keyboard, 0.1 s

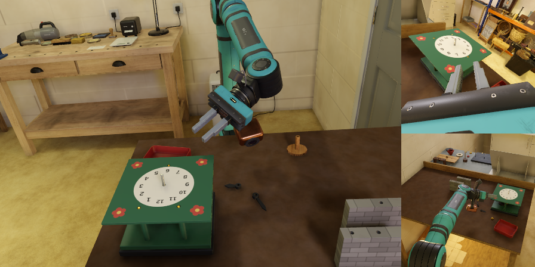R -36 384 651, -76 33 -55, -64 -44 63, 24. Base. Camera 1453, -5 51 86, 99 10 0

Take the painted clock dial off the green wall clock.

> a5 f2 w1 i3 q6 j7
